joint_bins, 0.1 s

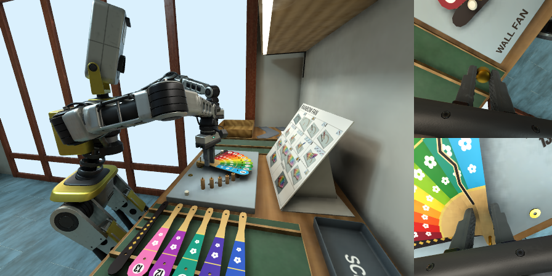R joints 104 21 -108 95 -78 77 -69, 437 -51 878, 0 -1 -100, -64 -77 0, 24. L joints 123 36 -126 92 116 -75 131, 482 198 938, 0 0 -100, -100 6 0, 20. Torso joints 332. Base. Camera 389 -778 1186, 6 96 -27, 100 -7 -4

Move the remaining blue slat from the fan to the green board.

127 128 128 128 128 128 127 56 128 128 128 128 128 128 128 1 128 128 128 128
